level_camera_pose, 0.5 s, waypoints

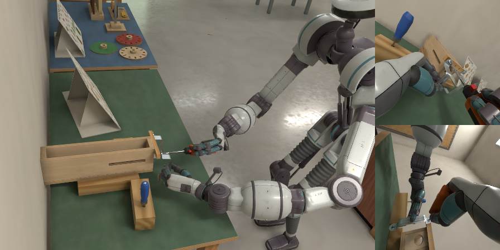R 148 919 1069, -90 17 -40, 27 -51 -82, 36, tips 26 30 154, 30 87 155, 5 85 154. L 56 990 1024, -33 25 91, 94 5 33, 2, tips 22 -47 153, 29 -69 155, 6 -69 154. Base. Camera 1888, 8 60 80, 99 -13 0
R537730517410517460527449418036t500500500i500500500m500500500 L514747506467525591594505533002t500500500i500500500m500500500 B500500500

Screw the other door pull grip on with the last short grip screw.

R537729517410517460527449418020t501528492i500482495m501495499 L514747506467525591594505533000t501478492i500516494m501507497
